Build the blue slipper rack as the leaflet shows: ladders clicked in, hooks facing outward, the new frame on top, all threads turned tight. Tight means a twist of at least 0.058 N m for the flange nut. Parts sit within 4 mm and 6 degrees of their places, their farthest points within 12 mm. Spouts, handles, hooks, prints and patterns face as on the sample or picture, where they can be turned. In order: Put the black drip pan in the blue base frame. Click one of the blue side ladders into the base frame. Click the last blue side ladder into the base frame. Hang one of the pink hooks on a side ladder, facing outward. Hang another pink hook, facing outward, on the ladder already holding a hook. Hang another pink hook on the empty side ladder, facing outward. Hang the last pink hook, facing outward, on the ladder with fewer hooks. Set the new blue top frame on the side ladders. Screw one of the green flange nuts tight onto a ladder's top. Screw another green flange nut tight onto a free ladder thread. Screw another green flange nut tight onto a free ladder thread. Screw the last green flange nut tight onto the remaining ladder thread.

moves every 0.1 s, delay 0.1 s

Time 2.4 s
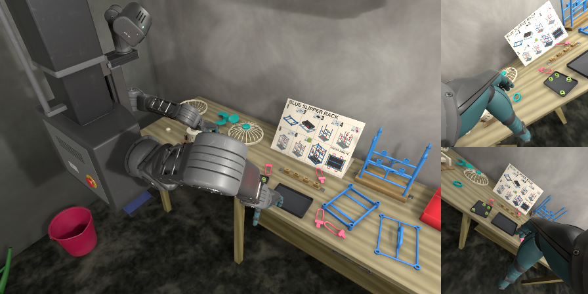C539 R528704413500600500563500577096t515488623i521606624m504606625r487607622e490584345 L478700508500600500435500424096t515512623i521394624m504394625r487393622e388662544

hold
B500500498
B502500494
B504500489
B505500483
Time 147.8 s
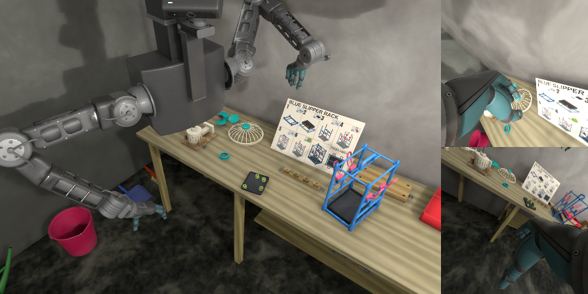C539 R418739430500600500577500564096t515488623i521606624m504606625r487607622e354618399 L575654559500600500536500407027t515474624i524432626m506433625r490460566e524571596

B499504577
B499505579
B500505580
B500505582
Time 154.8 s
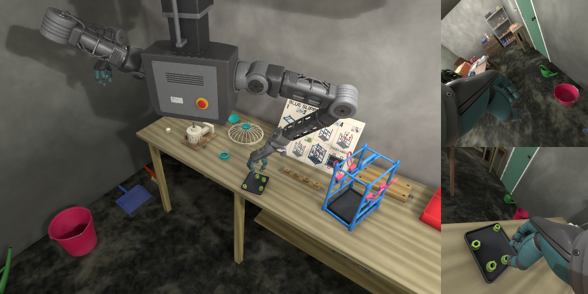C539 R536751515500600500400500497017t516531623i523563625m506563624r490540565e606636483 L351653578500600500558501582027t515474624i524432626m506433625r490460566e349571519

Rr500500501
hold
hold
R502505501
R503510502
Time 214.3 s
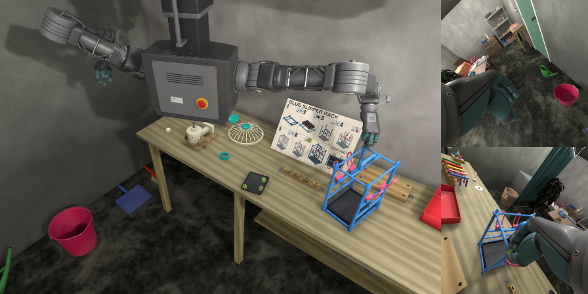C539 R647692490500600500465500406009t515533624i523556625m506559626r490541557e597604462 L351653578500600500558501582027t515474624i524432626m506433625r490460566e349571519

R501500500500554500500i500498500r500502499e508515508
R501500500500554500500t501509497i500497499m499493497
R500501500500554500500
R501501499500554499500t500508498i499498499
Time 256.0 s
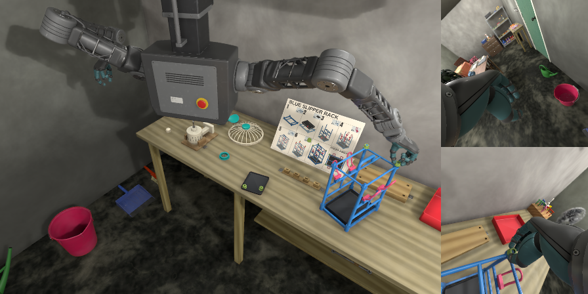C539 R665691460500600500596500473012t515534624i523559625m506562625r490540563e574588443 L351653578500600500558501582027t515474624i524432626m506433625r490460566e349571519

R501500500500548500500t501506499i500497499r500500497
R501499500499553500500t501507498m500496498e526514514
R501499500499554500500t501508498i500497499m500495498r500500497
R501500500499555500500t501509497i499496499
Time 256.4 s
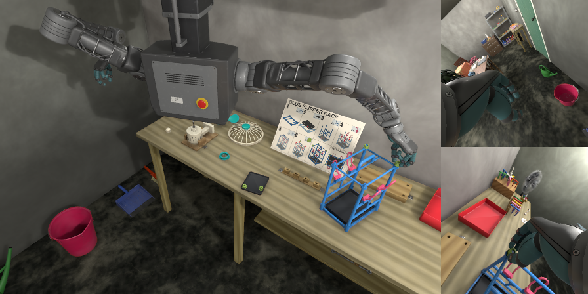C539 R666691460500600501551500414011t515534624i524558625m506562625r490541560e583594449 L351653578500600500558501582027t515474624i524432626m506433625r490460566e349571519

R501499500499555500500r500501497e531523522
R500499501500555500500t501510498m499494498
R500500500500555500500t501509497r500501498
R501500500500554500500r500501499
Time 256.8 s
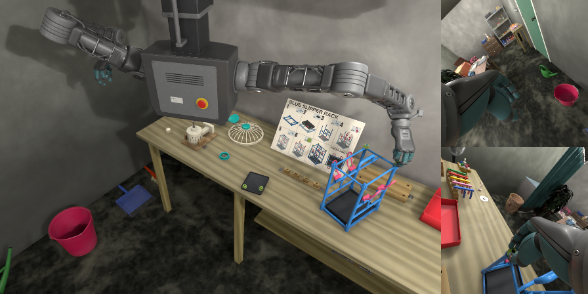C539 R666691460500600500471500404010t515534624i523558625m506561625r490542557e595604459 L351653578500600500558501582027t515474624i524432626m506433625r490460566e349571519

R501500500500554500500e523529527
R500499500500554500500
R500499499499552500500
R501499499499543500500
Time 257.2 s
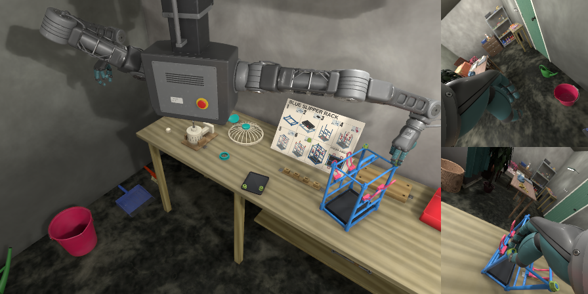C539 R666692460500600500411500454010t515534624i523558625m506561625r490542556e604616472 L351653578500600500558501582027t515474624i524432626m506433625r490460566e349571519

R501499499500534499500
R500499499500527499500t500509498r499501499
R501498499500516500500
hold
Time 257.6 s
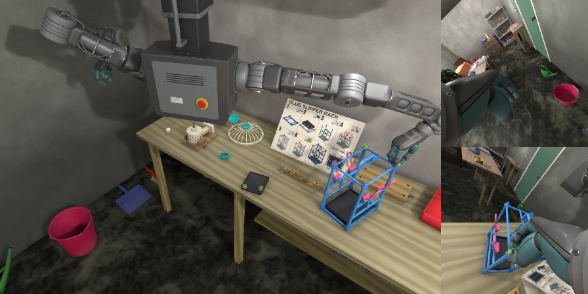C539 R666691460500600500400500493010t515534624i523558625m506561626r489543556e607625481 L351653578500600500558501582027t515474624i524432626m506433625r490460566e349571519

hold
R501499499500500499500
hold
hold
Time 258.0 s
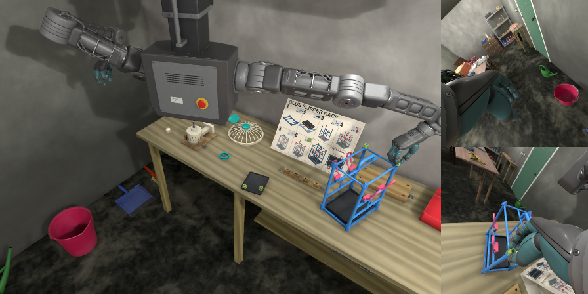C539 R666691460500600500400500494010t515534624i523558625m506561626r489543555e607624481 L351653578500600500558501582027t515474624i524432626m506433625r490460566e349571519

hold
Rt499509497
hold
R500498499
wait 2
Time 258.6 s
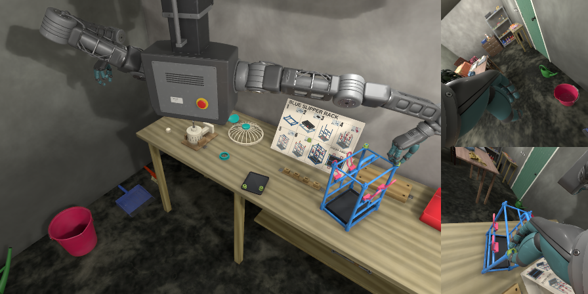C539 R666691460500600500400500493010t514534624i523558625m506561626r489543555e607624480 L351653578500600500558501582027t515474624i524432626m506433625r490460566e349571519

hold
R501500500500497501500t500505499i500498500m500497499
R500500500500492501500t500501500i500501500m500499500
R500500500500481500500t500498500i500502500m500502500
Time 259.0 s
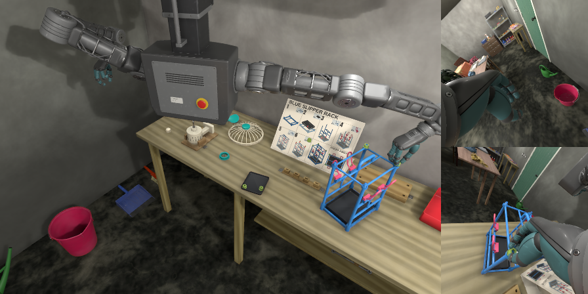C539 R666691460499600500401499488011t515534624i524558625m506562626r489543555e607624480 L351653579500600500558500582027t515474624i524432626m506433625r490460566e349571519

R500499499500468500500t500496500i500505500m500505500
R500500501500456500500t500492499i500509500m500509499r500499502
R500500503500449500500t500492500i500508500m500506500r500499505e482475467
R500499502500446500500t500495500
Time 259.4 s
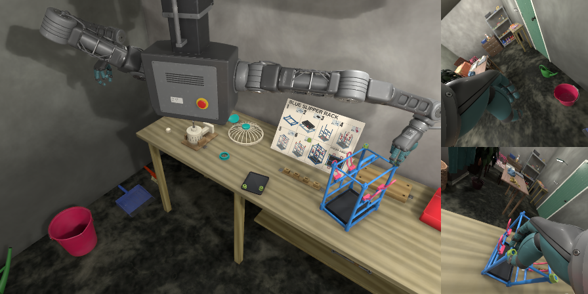C539 R666691460500600500426500433026t514526624i523566625m506569625r489542558e601612467 L351653579500600500558501582027t515474624i524432626m506433625r490460566e349571519

R500500502500446500500m501500500r501499505
R499501501500446501500i500501500r501499505
R499501502500445501500r500499505e474476474
R499500501500445500500r500499503
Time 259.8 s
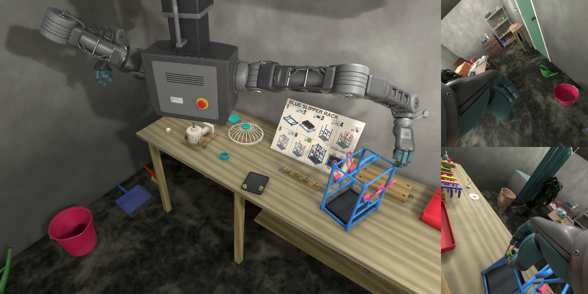C539 R666691460500600500499500400029t514524624i523568625m507569625r490541564e592601455 L351653579500600500558501582027t515474624i524432626m506433625r490460566e349571519

R498501501501446500500
R498501500501446501500e468480478
R499500500500446501500
R499501500500446500500e470488482
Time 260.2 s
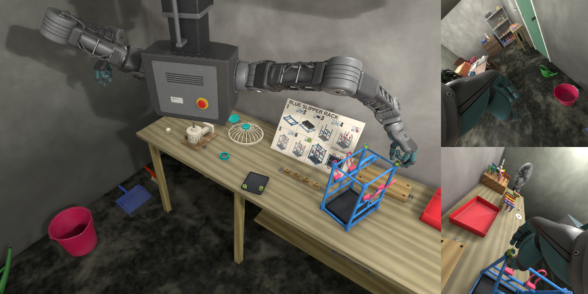C539 R666691461500600500572500431029t514524624i523568625m507569625r490540566e579592446 L351654578500600500558501582027t515474624i524432626m506433625r490460566e349571519

R499501500501448500500
R499501499501457500500e486491494
R501499498501469500500
R501500498501483500500
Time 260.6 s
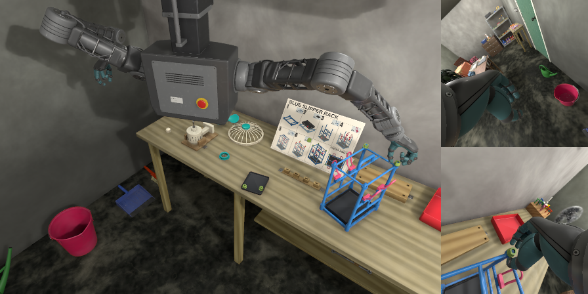C539 R665691461500600500599500489029t514524624i523568625m507569625r490540566e573587443 L351653578500600500558501582027t515474624i524432626m506433625r490460566e349570519

hold
R500500500
hold
Rt501506500i500495500m500494500
R500501500500501500500t501502500i500499500m500499500
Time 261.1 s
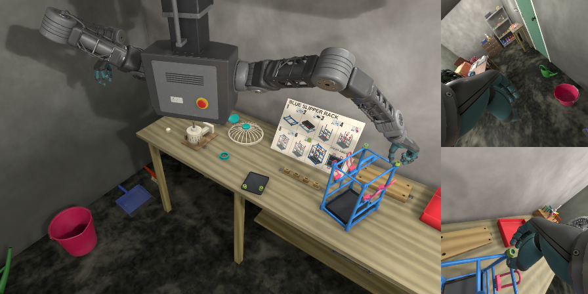C539 R666691461500600500600500494029t514525624i523568625m507569625r490540566e573586444 L351653578500600500558501582027t515474624i524432626m506433625r490460566e349570519

Rt501506499i500498500m500497499r500500499
R499501501500502500500t500504500i500496500m500495500r500500501
R499500501500503500500t500503500m500495500r500500501
R500500501500503500500t500502501i500495500m500495500
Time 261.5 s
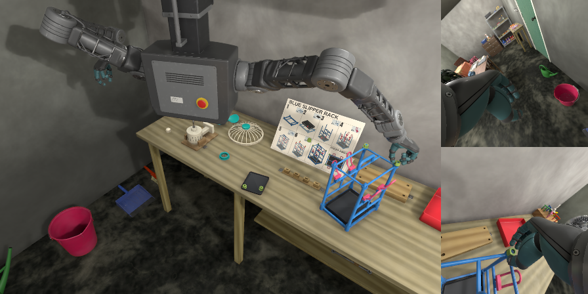C539 R665691461500600500600500491018t515531624i524564625m507564625r490540566e573587443 L351653578500600500558501582027t515474624i524432626m506433625r490460566e349570519

R500500500500505500500t500503500i500495500m500500499
R500500500500512500500t500504500
R500500500500522500500t500502499i500499499m499497499
R500500501500536500500t501506498i499498499m499494499r500500497e508512500
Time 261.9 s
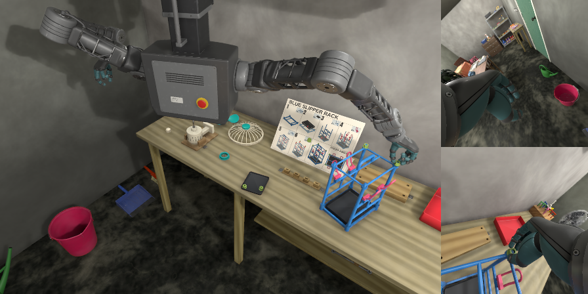C539 R665691461500600500597500477014t515533624i524560626m507563625r490540566e573589442 L351653578500600500558501582027t515474624i524432626m506433625r490460566e349570519

R501500500499547500500t501508497i499496498
R501500501499553500500t501507498r500500497e527513515
R501500500500555500500t501507498r500500497
R501500500500555500500t501509497m500496498r500500497e532520521
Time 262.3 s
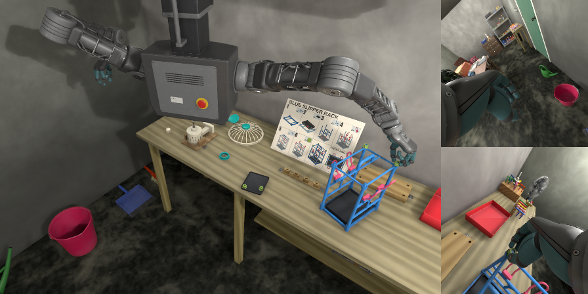C539 R665691461500600501559500420012t515534624i524560625m506561625r490540563e583595448 L351653579500600500558501582027t515474624i524432626m506433625r490460566e349571519

R501500500499554500500r500500497
R501500500499554500500i499495498m500495498r500500497
R501499500500555500500e527526525
R501499500500555500500r500501497
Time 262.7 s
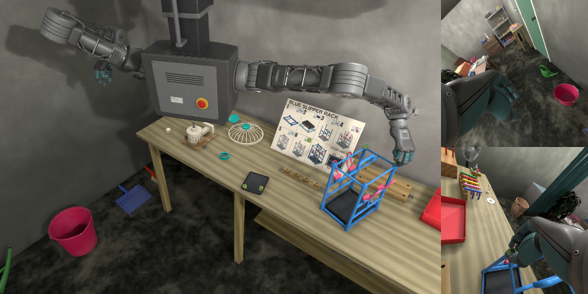C539 R666691461500600500482500402011t515534623i524560625m506561625r490540559e595605458 L351653579500600500558501582027t515474624i524432626m506433625r490460566e349571519

R500499500500554500500
R500499500499553500500
R501500499499552500500i499495499r500501499
R501500499500544500500
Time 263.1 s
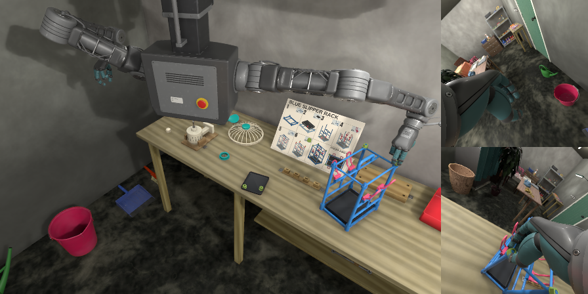C539 R666692461500600500416500446011t515534623i524560625m506560625r490541557e604616472 L351653578500600500558501582027t515474624i524432626m506433625r490460566e349571519

R500499498500535499500
R500499498500527499500
R501498499500515500500
R502498500500505500500
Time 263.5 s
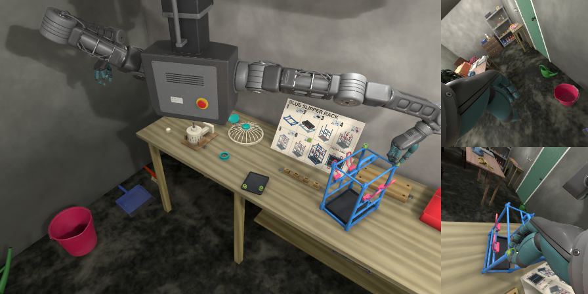C539 R666692460500600500400500492011t515534623i524560625m506560625r490542556e607624481 L351653578500600500558501582027t515474624i524432626m506433625r490460566e349571519

R501499500t501507498m500496498r500501500
Rt500505499i499497499m500497499
hold
hold
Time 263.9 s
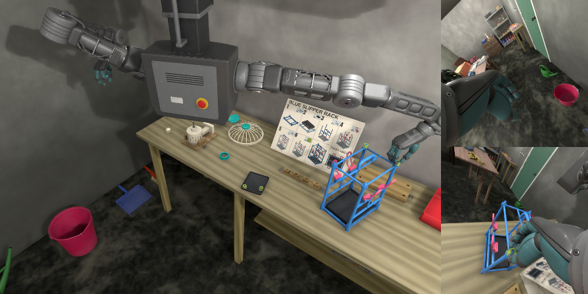C539 R666691461500600500400500494012t515533624i523560625m506560625r490543556e607625481 L351653578500600500558501582027t515474624i524432626m506433625r490460566e349571519

R500499500500497500500t500504499i500498499m500498499
R500500500500492500500t500501500i500499500m500499500
R500500500500480500500t500499500i500501500m500501500
R500500500500468500500t500497500i500504500m500504500
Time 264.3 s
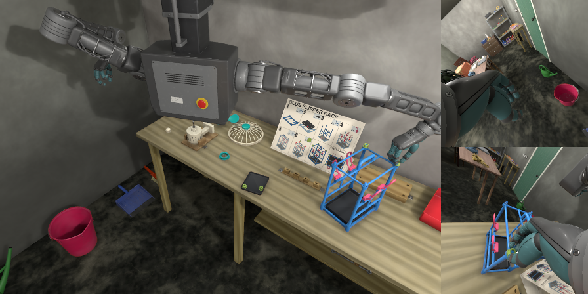C539 R666692461500600500401500485013t515532624i524560625m506560625r490543556e606621477 L351653578500600500558501582027t515474624i524432626m506433625r490460566e349571519

R500500500500457500500t500495500i500507500m500507500e485477469
R500500501500449500500t500493500i500508500m500507500r500498504
R500500501500446500500t500495500i500505500r500497506e481477469
R499500501500445501500r500497507
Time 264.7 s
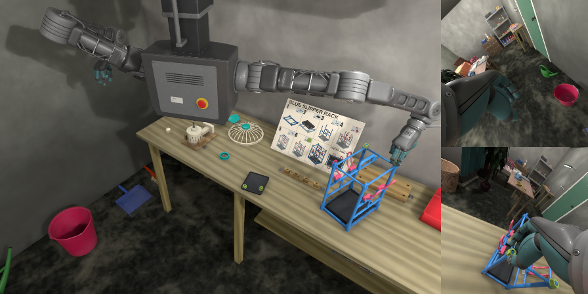C539 R666691461501600500433501426026t515526624i524567625m506568625r490542558e599610463 L351653578500600500558501582027t515474624i524432626m506433625r490460566e349571519

R499500501500445501500r500499506
R499500501500446500500e473476473
R499501501500446500500
R498501501500446501500e469480475
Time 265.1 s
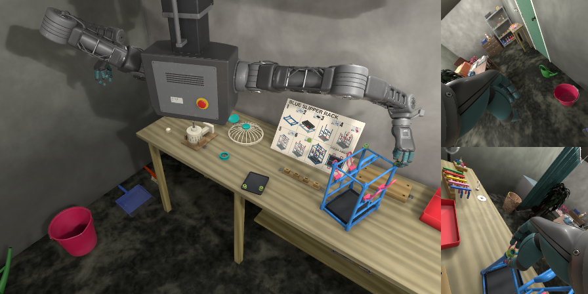C539 R666691461501600500509500400029t515525624i524568625m506569625r490540565e588600452 L351654578500600500558501582027t515474624i524432626m506433625r490460566e349571519

R498500500500446501500
R499501500501446500500
R499501500501445500500e469487482
R499500500501447501500
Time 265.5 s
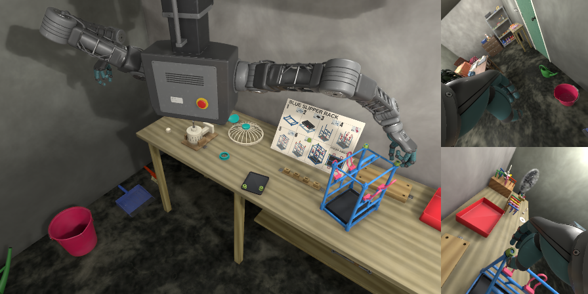C539 R665691461500600500579500439029t515525624i524568625m506569625r490540565e576592443 L351653578500600500558501582027t515474624i524432626m506433625r490460566e349571519

R499500499501457500500
R501500499501469499500e494491500
R501500499500484500500
R501499498500495500500
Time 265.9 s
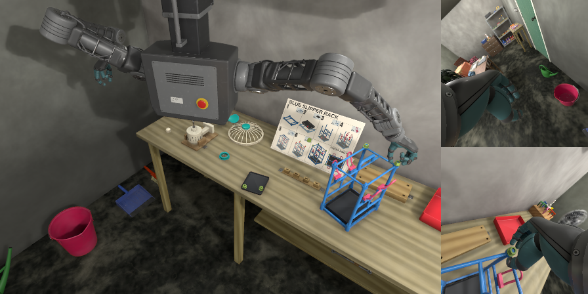C539 R665691461500600500600500492029t515525624i524568625m506569625r490540565e572588442 L351653578500600500558500582027t515474624i524432626m506433625r490460566e349571519

hold
Rr500500501
R500501500
hold
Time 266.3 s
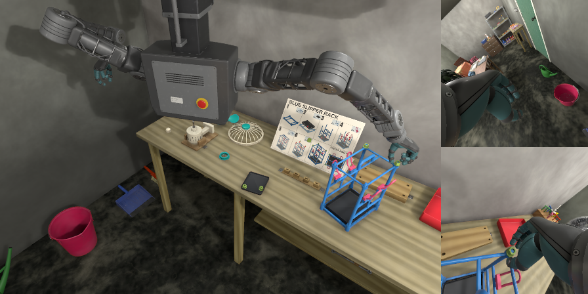C539 R665691461500600500600500494029t515525624i524568625m506569625r490540566e572588442 L351653578500600500558501582027t515474624i524432626m506433625r490460566e349571519

Rt500511500i500490500m501490500
R500500501500501500500t500503500i500499500m500498500r500500499
R500500501500502500500t500503500i500497500m500497500r500500499
R500500501500502500500t500503500i500495500m500495500
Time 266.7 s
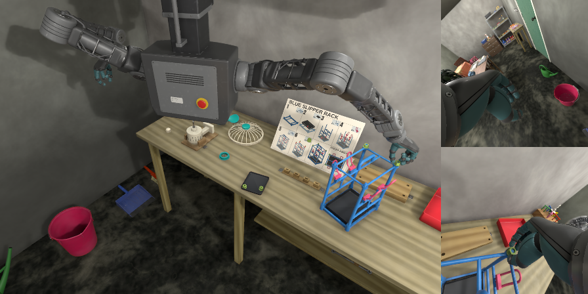C539 R665691461500600500600500492020t515530624i524565625m506565625r490540566e572589442 L351653578500600500558501582027t515474624i524432626m506433625r490460566e349571519

R501500500500502500500i500496500m500495500
R501500500500504500500t500504500i500495500m500499500r500500501
R500501500500509500500t500502499i500499499m500499499
R499501500500516500500t501506498i499497499m500497498r500500498
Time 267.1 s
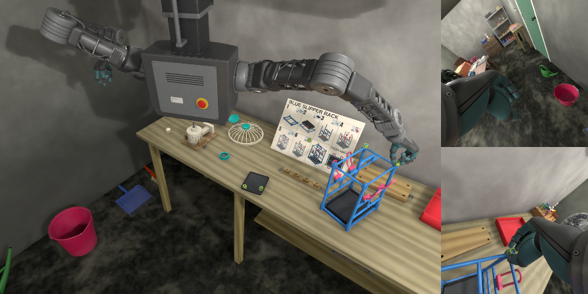C539 R666691461500600500599500485014t515532624i524560625m506562626r490540566e572590441 L351653578500600500558501582027t515474624i524432626m506433625r490460566e349571519

R500500500500528500500i499498499r500500497
R501500500500542500500i499497499r500500497e515512505
R501500501500551500500t501506498m500496499r500500497
R501499500499554500500t501508498i499496499r500500497e530515517
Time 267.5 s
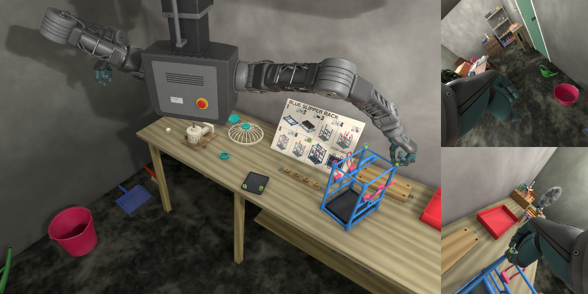C539 R665692461500600501575501433012t515533624i523560625m506561625r490540563e578594444 L351653578500600500558501582027t515474624i524432626m506433625r490460566e349571519

R501500500499555500500t501509498m500495499r500500497
R501500500500555499500i499495499m500495498r500500497
R501500500500555500500t501510497i499494498m499494497r500501497e530523524
R500500500500554500500
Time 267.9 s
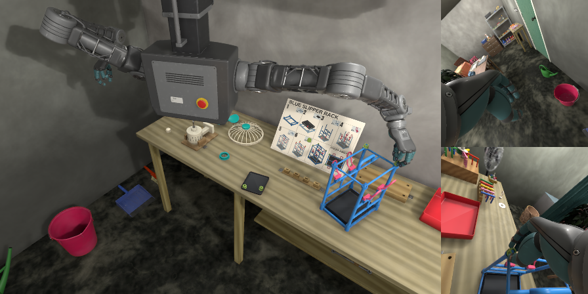C539 R666692461501600501502501400011t515534624i523560625m506560625r490540559e591602453 L351654579500600500558501582027t515474624i524432626m506433625r490460566e349571519

R500500500499554500500r500501498
R500500499499554501500
R500500500500554500500
R500499499500554500500t502510497m500495498r500501499
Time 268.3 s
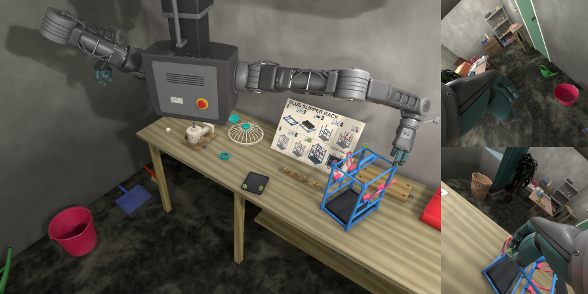C539 R666692461500600500428500430011t514534624i523559625m506560625r490541557e601612466 L351653579500600500558500582027t515474624i524432626m506433625r490460566e349571519

R500499499500548500500
R501499499499537500500
R501499498499530500500
R501499499500523499500
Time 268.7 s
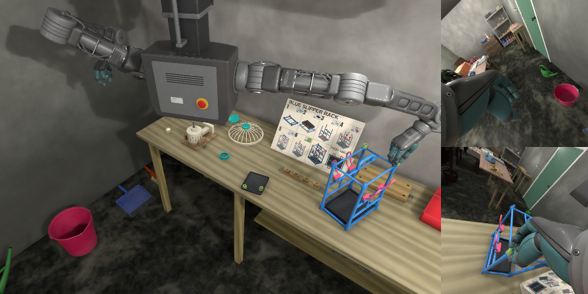C539 R666692461499600500401499484011t515534624i523559625m506560625r490542556e606622479 L351653578500600500558501582027t515474624i524432626m506433625r490460566e349571519

R501498500500511499500
R501498499t501508498i500496499r500501500
Rt501506498i500497499m500496499
hold
